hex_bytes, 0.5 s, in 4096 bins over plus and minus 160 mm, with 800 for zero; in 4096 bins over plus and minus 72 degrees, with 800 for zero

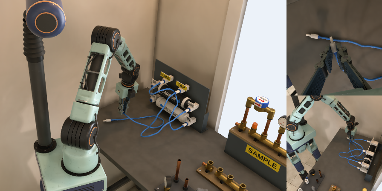R -34 1145 1530, -11 99 14, 78 0 63, 12. Base. Camera 1226, 4 56 82, 100 -6 0

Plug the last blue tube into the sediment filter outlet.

8479DF7CB74B800C1BFFF800800800
